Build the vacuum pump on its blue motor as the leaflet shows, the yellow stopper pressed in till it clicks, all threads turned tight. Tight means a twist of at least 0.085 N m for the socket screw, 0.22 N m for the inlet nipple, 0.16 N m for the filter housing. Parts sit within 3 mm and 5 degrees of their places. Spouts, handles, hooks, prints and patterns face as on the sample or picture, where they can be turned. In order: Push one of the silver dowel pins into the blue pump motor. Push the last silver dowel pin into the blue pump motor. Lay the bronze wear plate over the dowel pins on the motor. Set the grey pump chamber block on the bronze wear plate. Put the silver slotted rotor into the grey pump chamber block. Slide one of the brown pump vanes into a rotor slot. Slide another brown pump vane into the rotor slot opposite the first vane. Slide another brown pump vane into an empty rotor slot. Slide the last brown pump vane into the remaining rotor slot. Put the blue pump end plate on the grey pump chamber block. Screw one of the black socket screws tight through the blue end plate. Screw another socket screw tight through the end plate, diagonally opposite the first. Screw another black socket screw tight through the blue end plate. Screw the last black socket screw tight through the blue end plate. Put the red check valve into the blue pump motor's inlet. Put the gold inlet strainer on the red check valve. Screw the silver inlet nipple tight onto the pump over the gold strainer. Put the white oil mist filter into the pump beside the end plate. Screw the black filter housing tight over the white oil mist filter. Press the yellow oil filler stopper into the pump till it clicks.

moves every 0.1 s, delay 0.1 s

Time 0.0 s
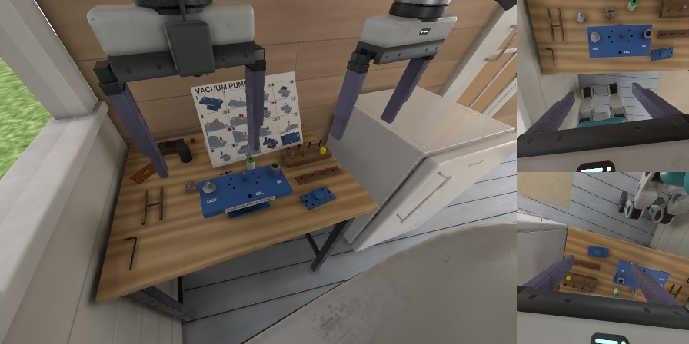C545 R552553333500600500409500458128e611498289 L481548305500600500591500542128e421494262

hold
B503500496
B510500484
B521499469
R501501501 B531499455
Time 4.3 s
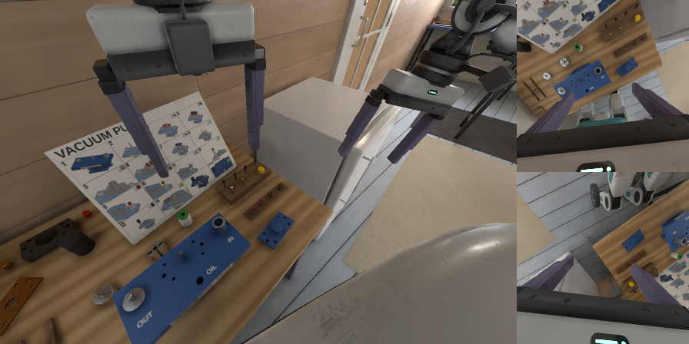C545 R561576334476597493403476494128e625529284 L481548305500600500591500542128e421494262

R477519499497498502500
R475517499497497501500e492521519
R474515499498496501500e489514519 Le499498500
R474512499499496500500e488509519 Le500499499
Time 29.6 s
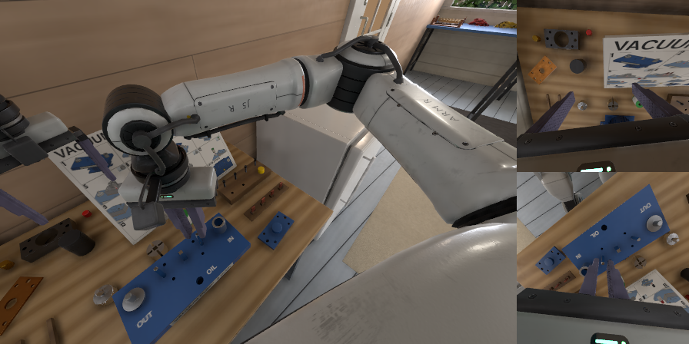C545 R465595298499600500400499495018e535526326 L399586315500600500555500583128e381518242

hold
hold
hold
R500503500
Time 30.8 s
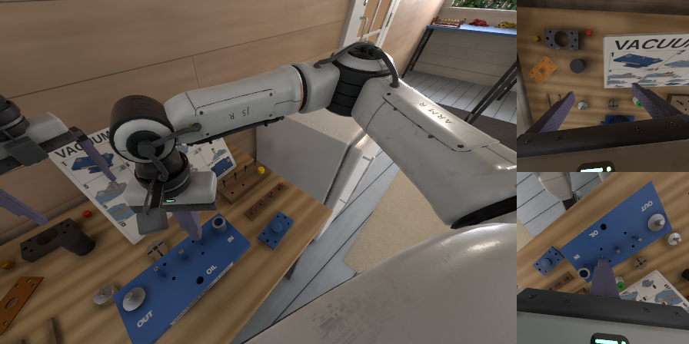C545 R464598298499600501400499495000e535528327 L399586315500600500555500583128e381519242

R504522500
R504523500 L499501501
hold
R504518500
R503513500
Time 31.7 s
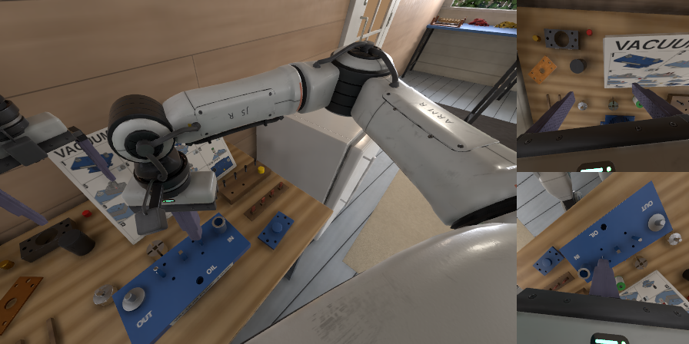C545 R465597298500600500400500496000e535527326 L398586315500600500555500583128e381518241

hold
hold
R501492501 L500500500500500500460
R503482503 L499499500500499501460
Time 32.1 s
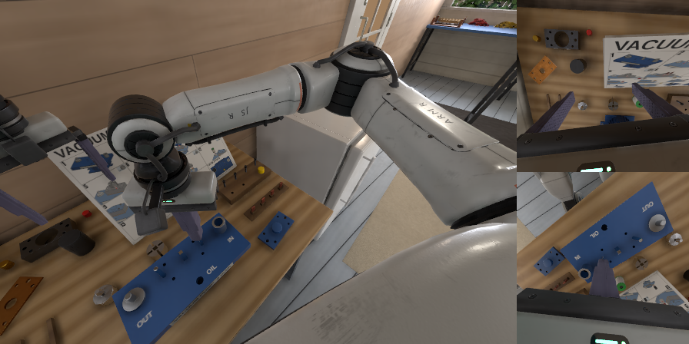C545 R465596298500600500400500495000e535527326 L399585315500600500555500583128e381518241

R512477509 L496490497500495501460
R522479515 L492481493501489502500
R532485522 L481482485502475505460
R538492527 L470491477502462509478
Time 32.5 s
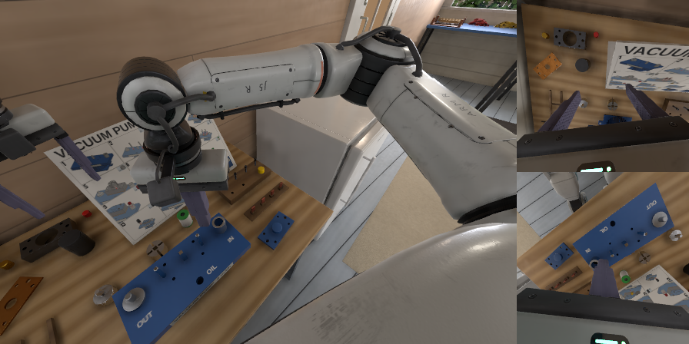C545 R472588302500600500400500495000e541524327 L396580313497600501544500590090e380516240

R541499529 L464502473502455510500
R541504529e548504500 L463511471500453511500
R541508529e547506497 L464518469498452511500
R541509530e545507494 L465521468496452511500
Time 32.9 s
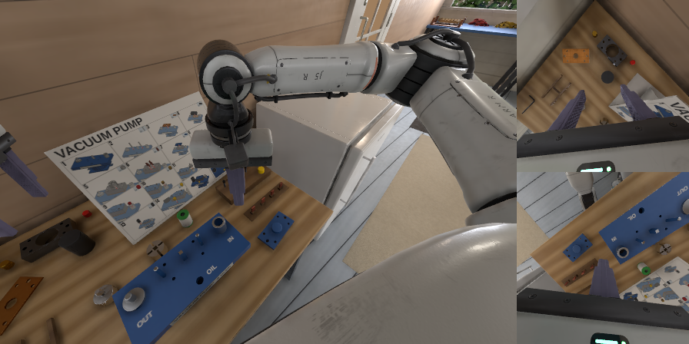C545 R490588315500600500400500495000e561525328 L380582301482598496478500598078e376515231

R541511529e543508491 L465526467494453510500e499505502
R540512528500501500500 L467530468493454508500
R540514528 L470534470493456507500
R539515528 L473538471492459506500
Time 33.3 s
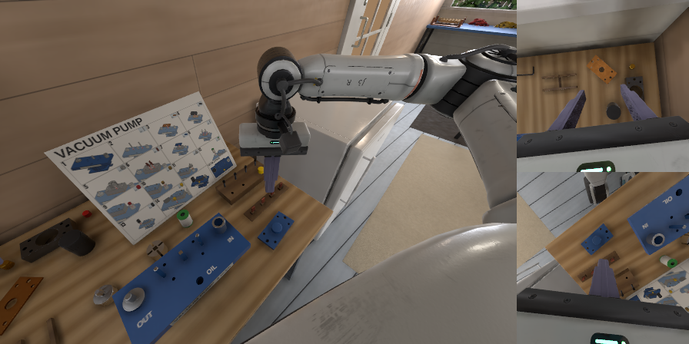C545 R510594329499600500400499496000e585530323 L364596285481594470415500553078e375520232

R536514525 L477541474492464504500
R530513521 L481543479493470502500
R522511516 L486542485495477502500
R514509510 L491539490497485501500
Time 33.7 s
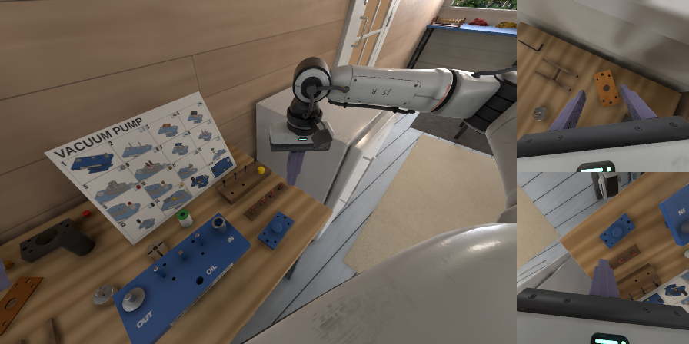C545 R523599338499600500400499496000e596533317 L355614276496589454400500509078e376532237

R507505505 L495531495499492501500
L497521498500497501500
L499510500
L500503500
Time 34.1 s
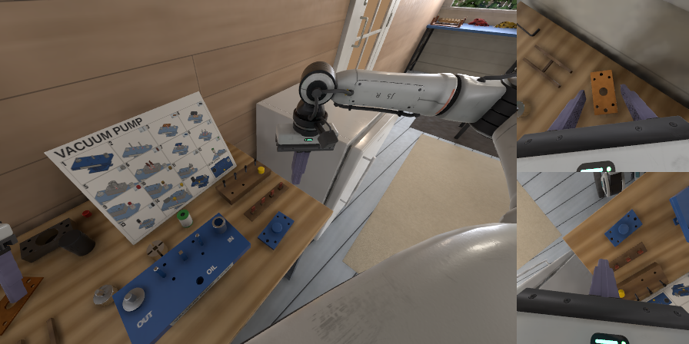C545 R525601339499600500400499496000e597534317 L354624274499588453400500501078e377538240

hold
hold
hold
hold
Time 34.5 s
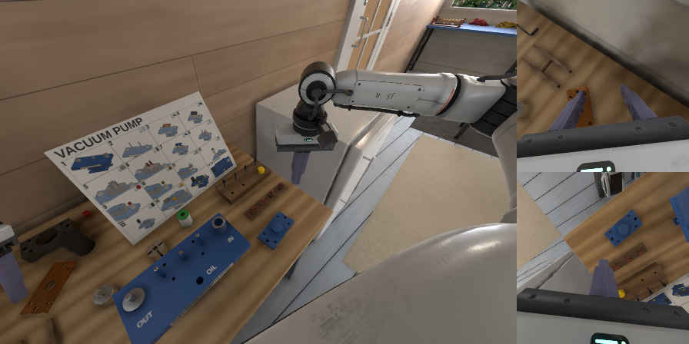C545 R525601339500600500400500496000e597534317 L354624274499588453400499502078e377537239

hold
L506497504500499500500
L514494509500498500500
L522494514500498500500
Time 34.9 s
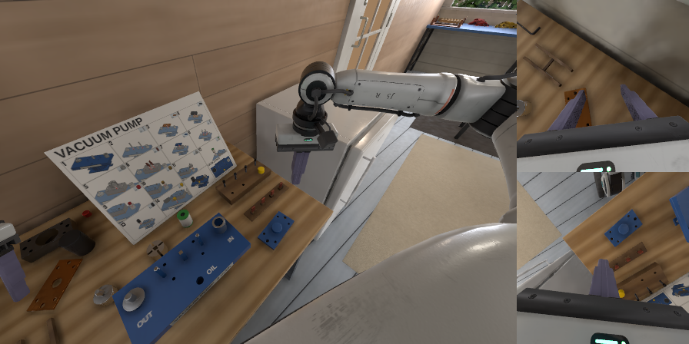C545 R525601339500600500400500496000e597534317 L357623276499588453400499500078e378537240

L527497516500497499500
L528501516500497499500
L524503514500497500500
L518505511500498500500
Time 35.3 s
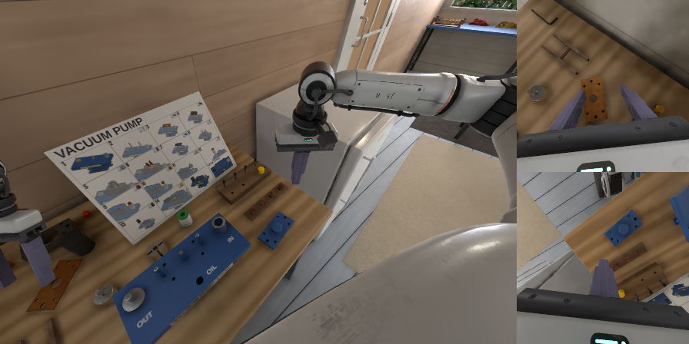C545 R525601339500600500400500496000e597534317 L368622283501588453400500496078e381537245

L511506507
L505504503
hold
hold
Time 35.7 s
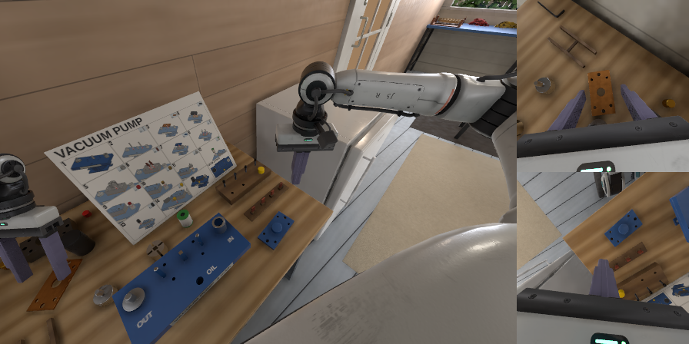C545 R525601339500600500400500496000e597534317 L371624285502588453400500495078e382538247

L500501500
L500502500
L502508497
L505514495e499503499
L504516494e499503498
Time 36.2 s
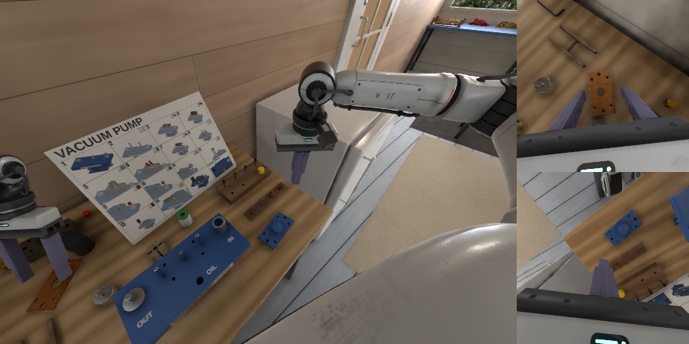C545 R525601339500600500400500496000e597534317 L372626284502588453400500495078e382539246

L502512495
L500507496
hold
L500500500
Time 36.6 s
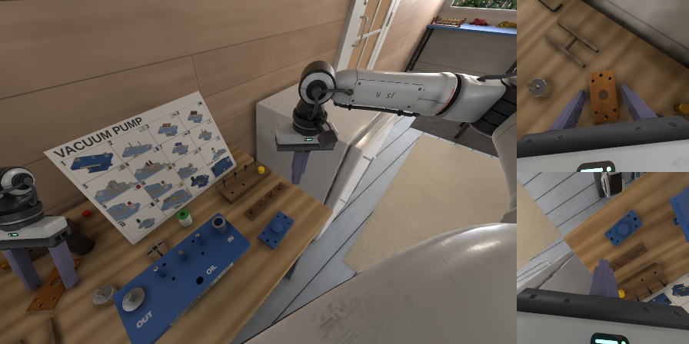C545 R525600339500600500400500496000e597534317 L373630282502588453400500495078e381540246

hold
L500500500500500500460
L500500500500500500460
L500500500500500500460
L500500500500500500460
L500500500500500500490
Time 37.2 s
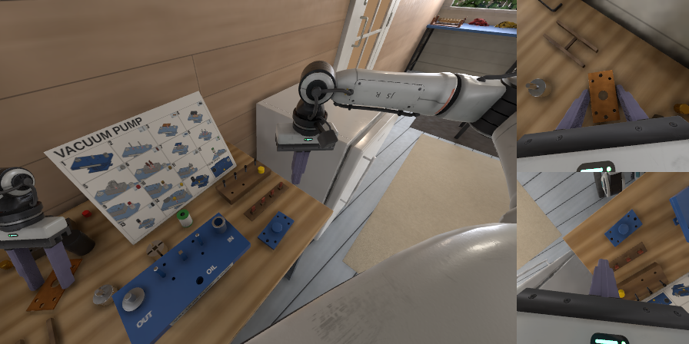C545 R525600339500600500400500496000e597534317 L373630282502588453400500495057e381540246

L500500500500500500490
L500498500500500500490
L500490500
L500479500
L500471500
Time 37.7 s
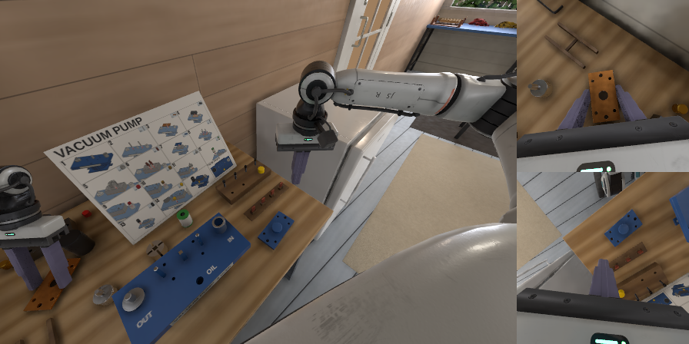C545 R525600339500600500400500496000e597534317 L373626282502588453400500495057e381538245

L500468500
L500465500
L501463501
L500460500
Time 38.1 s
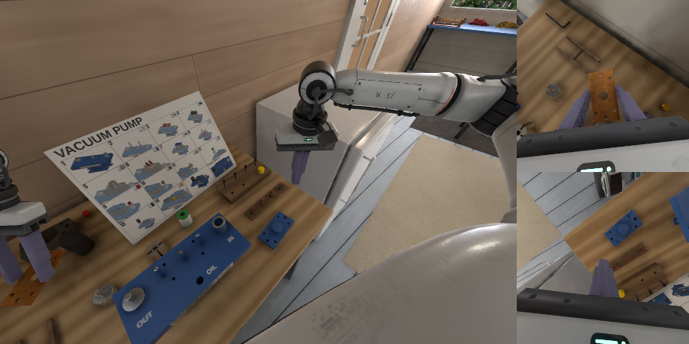C545 R525600339500600500400500496000e597534317 L373612282502588453400500495057e379530242

L501458500
L507455498500501500500
L515456496500504500500e500475492
L529462494499508500500
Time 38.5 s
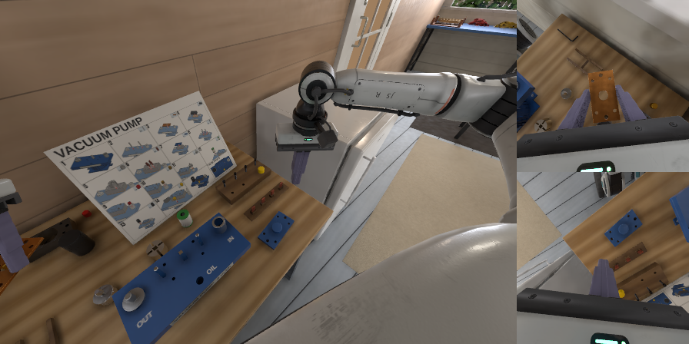C545 R525600339500600500400500496000e597534317 L375595281501589454400500497057e378524239

L541470493499511500500e504476496
R500501500 L549480494499514500500e508476501
L552487496500515499500e510481506
L554493498499515499500e512488512
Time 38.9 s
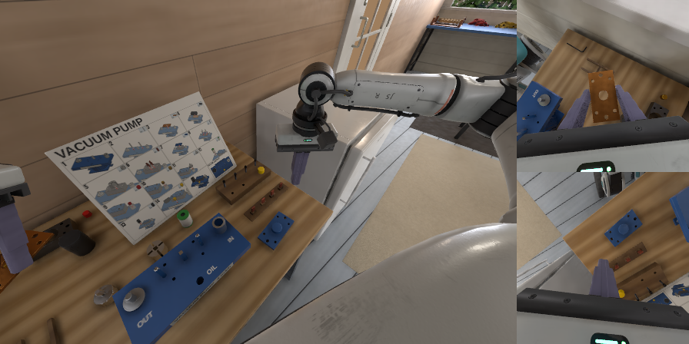C545 R525601339500600500400500496000e597534317 L395584278491588454402499518057e381512238

L555496500499514499500e515491518
L555500503500515499500e519493524
L554502505500515499500e523496528
L554505507500515499500e528498531
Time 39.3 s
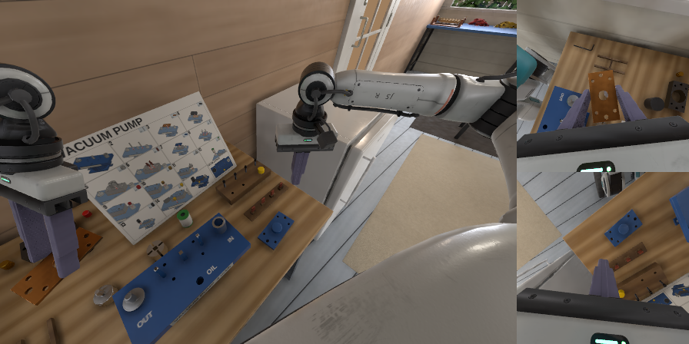C545 R525601339500600500400500496000e597534317 L419583279481588457408500540057e389508248

L554507509500515499500e532500533
L554509511500515499500e536501533
L551511513500514500500
L546512514500513500500
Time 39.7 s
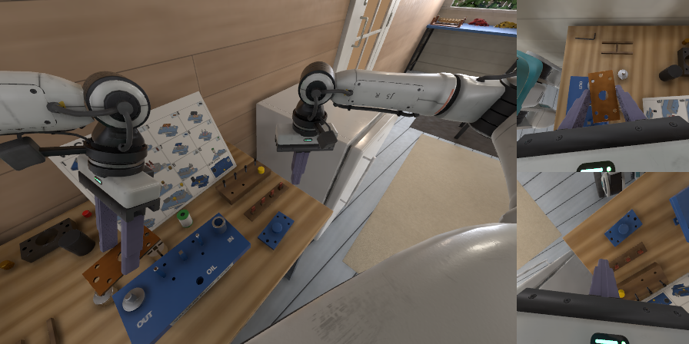C545 R525601339500600500400500496000e597534317 L439587283473588461418500557057e401508259

L540513514500511499500
L529513511501508499500
L517512507501505500500
L507507503
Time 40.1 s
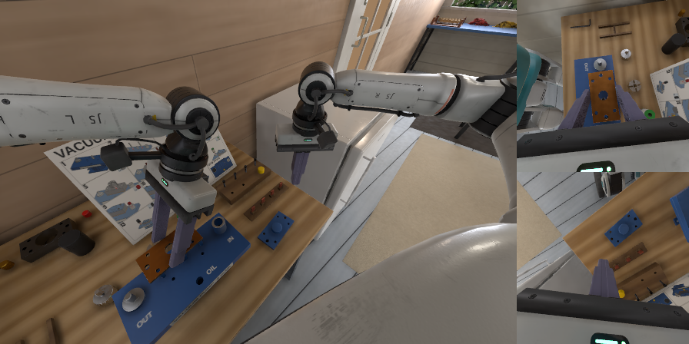C545 R525601339500600500400500496000e597534317 L455592288467588466428500569057e416512269

hold
L500499500500500499500
L500499500
hold
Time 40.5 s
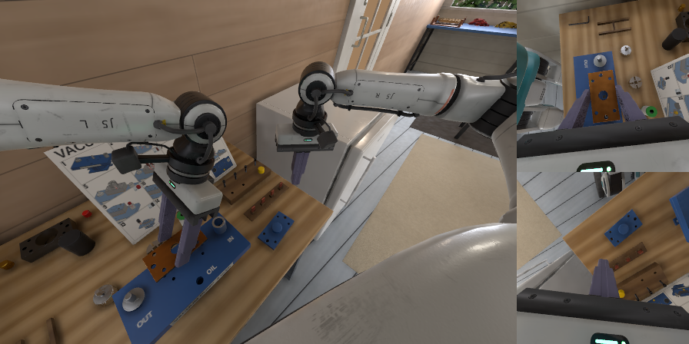C545 R525601339500600500400500496000e597534317 L456593288468589467428500570057e418513270

hold
L499501500
L499504500
L499505500
L500504500
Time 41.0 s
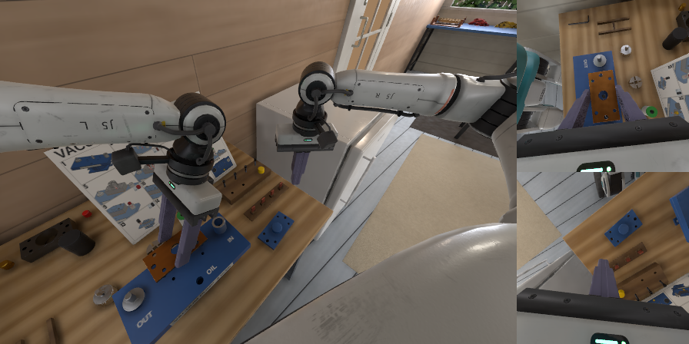C545 R525601339500600500400500496000e597534317 L455595288468588466428500570057e417514270

L500504500
L500504500
L500505500
L501505500
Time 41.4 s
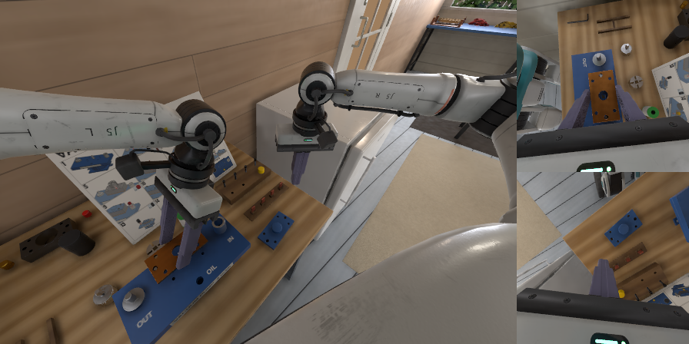C545 R525601339500600500400500496000e597534317 L455597288468588466428500570057e417515271

L501504500
L500504500
L500505500
L500505500
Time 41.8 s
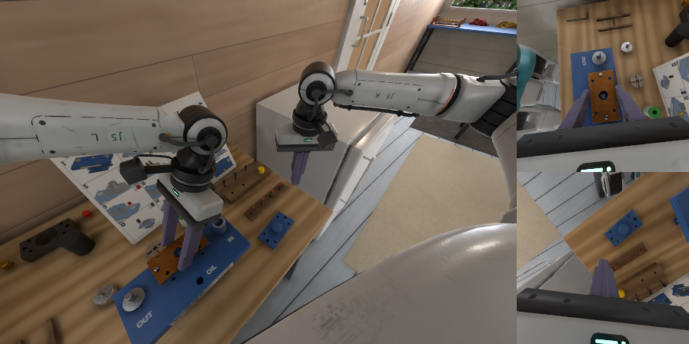C545 R525601339500600500400500496000e597534317 L455599288468588466428500570057e418517271

L500504500
L500504500
L500504500
L500505500
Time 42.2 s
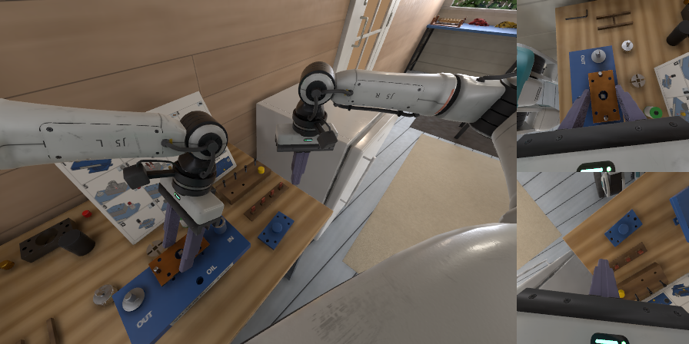C545 R525601339500600500400500496000e597534317 L455602288468588466428500570057e418518272

L500505500
L501504500
L501504500
L500505500
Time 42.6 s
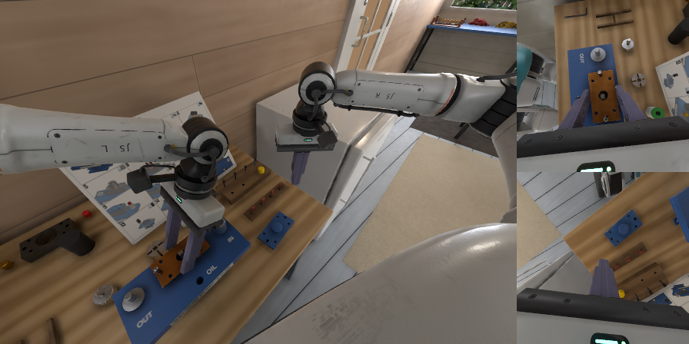C545 R525601339500600500400500496000e597534317 L455604288468588466428500570057e418519272

L500505500
L500504500
L500504500
L500504500
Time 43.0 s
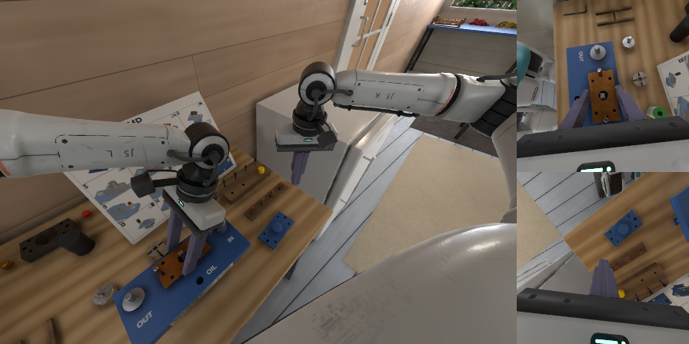C545 R525601339500600500400500496000e597534317 L455606288468588466428500570057e418520272

hold
hold
L500501500500500500521
hold
hold
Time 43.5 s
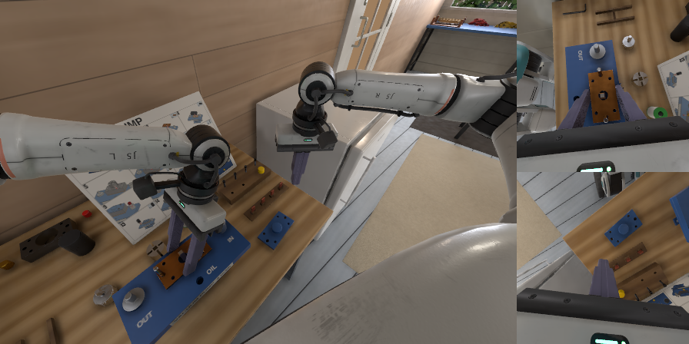C545 R525601339500600500400500496000e597534317 L455607288467588467428500570057e418521273

hold
L500501499
hold
L500499499
L498490499
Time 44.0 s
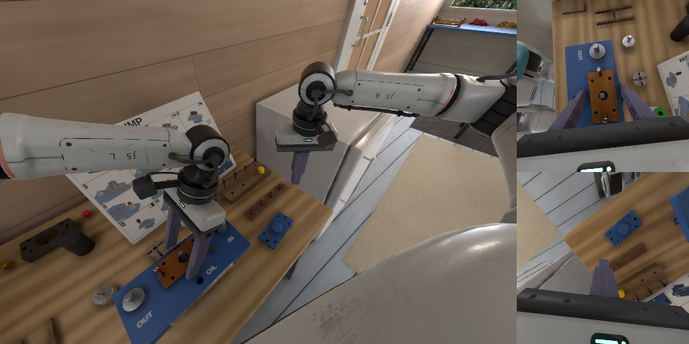C545 R525601339500600500400500496000e597534317 L455607288468588466428500570078e418521273

L493478499
L481472500502500499500
L468472500503500497500
L457478500504500496500e460482471
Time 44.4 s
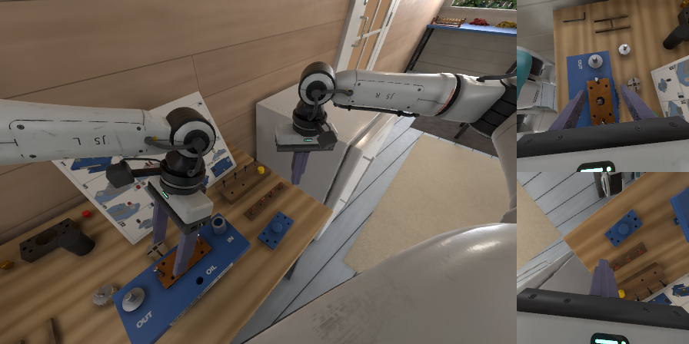C545 R525601339499600500400499496000e597534317 L450598288469590468428499570078e414516270

L451486501504500496500e459487468
L448492503504501496500
L447496504504501495500
L447500506505500495500
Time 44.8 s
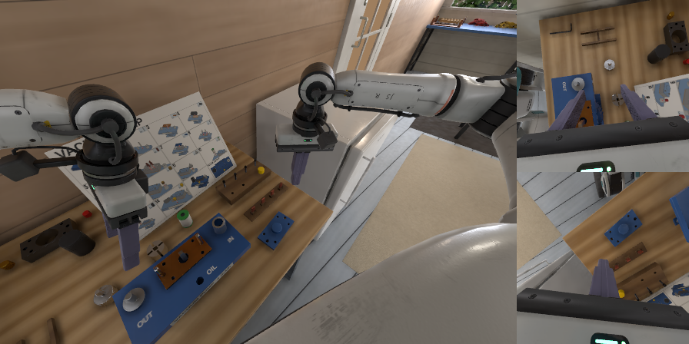C545 R525601339499600500400499496000e597534317 L425592289476594475429500570078e392511252

L447503507505500496500
L448505509505500496500
L448507510505500496500
L448509511505500496500
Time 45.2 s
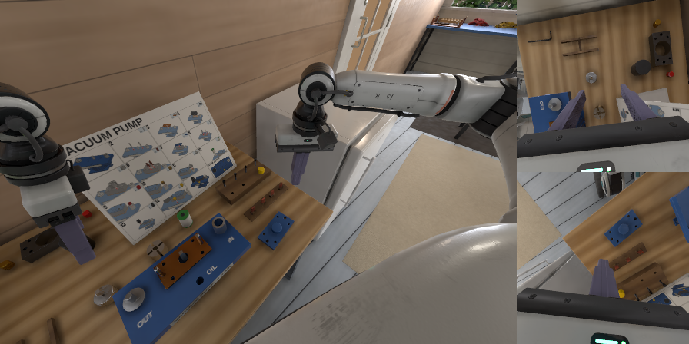C545 R525601339499600500400499496000e597534317 L405594292483597482429500570078e382514242

L449511512505501496500e487509479
L450512513505501496500
L451513514505500496500
L451516515505500496500
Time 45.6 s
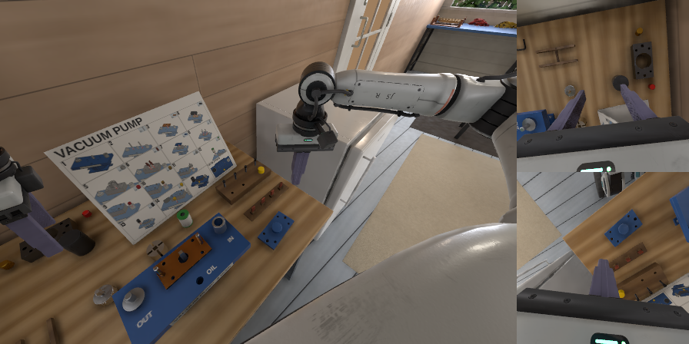C545 R525601339499600500400499496000e597534317 L383598298489599489429501571078e376519233

L452518516505500496500
L454521517505501496500
L457523518505501496500
L463526517505500497500
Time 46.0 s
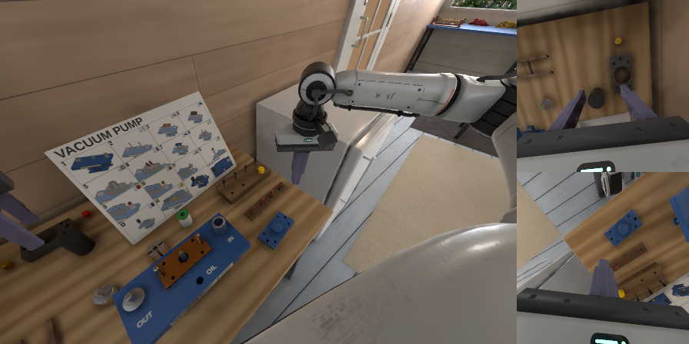C545 R525601339500600500400500496000e597534317 L360608306498600496430501571078e376529236

L471527515504500498500
L483524510
L493519506502500500500
L498510503
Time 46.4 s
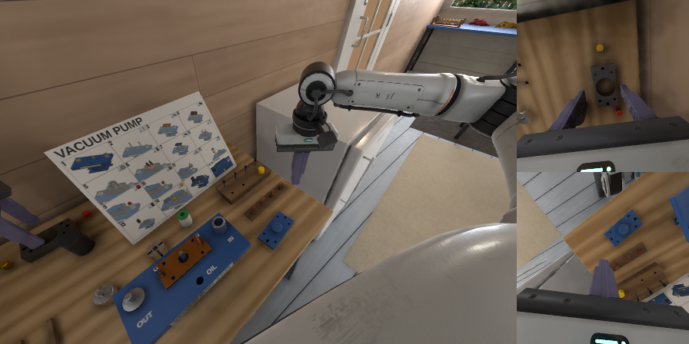C545 R525601339500600500400500496000e597534317 L352617309500600499429501571078e378535241

L500503502
hold
hold
hold
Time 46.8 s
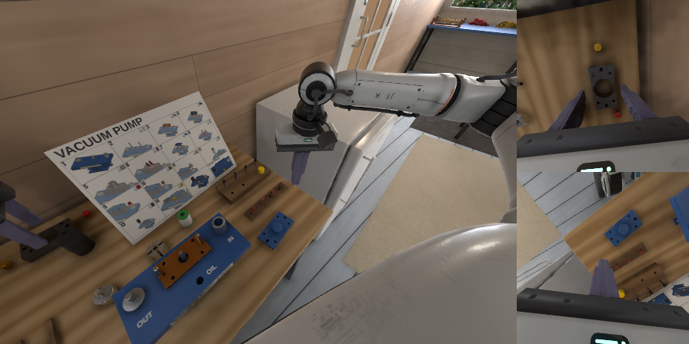C545 R525601339500600500400500496000e597534317 L351619310500600500429500571078e378536242

L500500500
L499505500
L499513501
L499518502
L499518501
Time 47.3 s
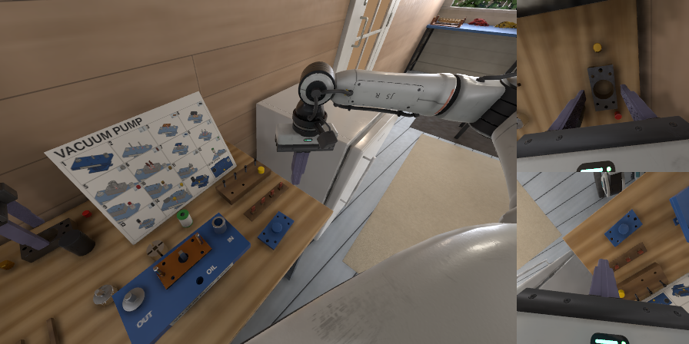C545 R525601339500600500400500496000e597534317 L351623310500600500429500571078e379539243

L499516500
L500515500
L500511501
hold
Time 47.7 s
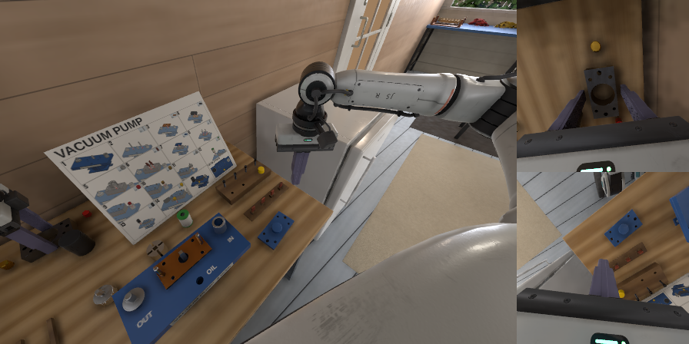C545 R525601339500600500400500496000e597534317 L351630311500600500429500571078e381543244

L500501500
hold
hold
L500500499500500500460
L500499500500500500460
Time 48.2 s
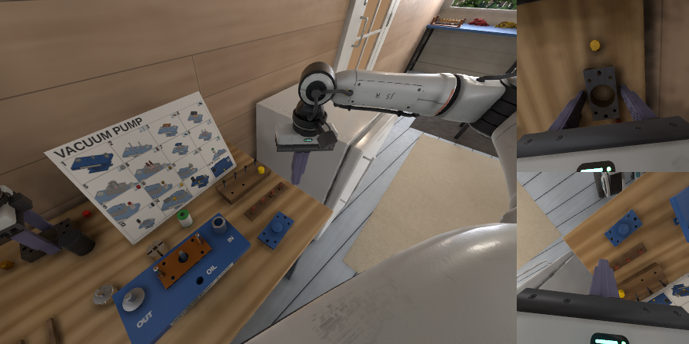C545 R525601339500600500400500496000e597534317 L351630311500600500429500571078e381543244

L500499500500500500460
L500500500
L500500500500500500460
L500500500500500500490
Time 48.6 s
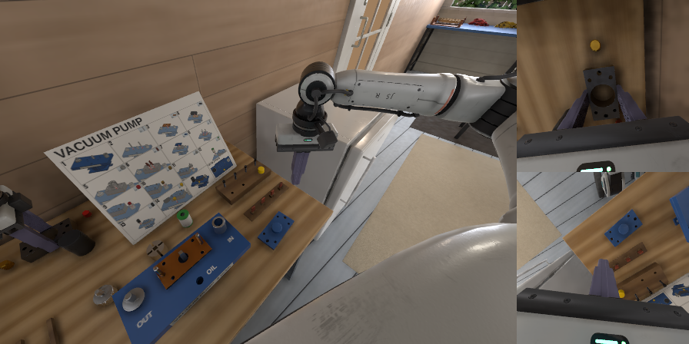C545 R525601339500600500400500496000e597534317 L351630311500600500430500571058e380543244

L500494500500500500490
L500482500500500500490
L502465500
L506451500
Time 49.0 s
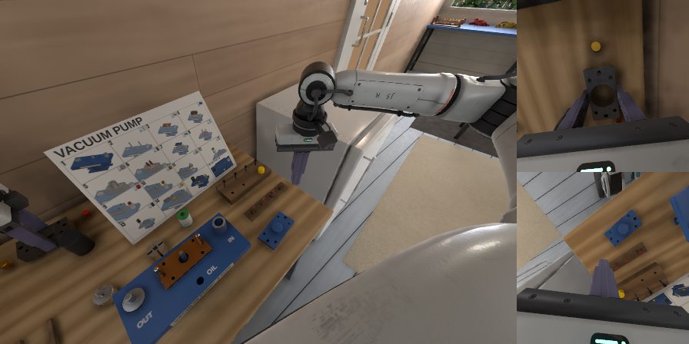C545 R525601339500600500400500496000e597534316 L352624310500600500430500571058e379539242

L510443499500500500500e494470490
L515442498e496467489
Re499496500 L522445496
L529449494
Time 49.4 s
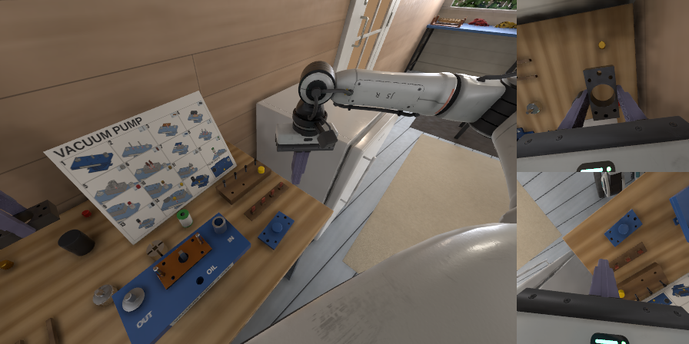C545 R525600339500600500400500496000e597533316 L358601309500600500429500571058e377526237

L536454493
L542461492
L547468492
L551474491
